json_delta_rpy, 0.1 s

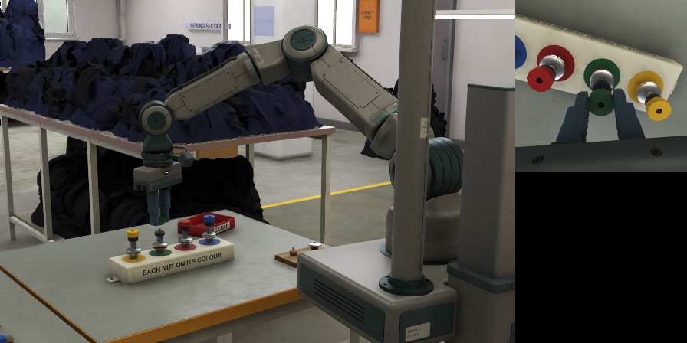R 497 378 940, 0 -1 -100, -51 86 -1, 24. Base. Camera -987 896 1373, 87 -45 -21, -46 -89 0

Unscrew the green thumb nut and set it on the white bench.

{"arm": {"position": {"x": -0.2, "y": 0.1, "z": 0.4}, "rotation": {"roll": -0.1, "pitch": -0.2, "yaw": -11.6}, "grip": 0.00}}
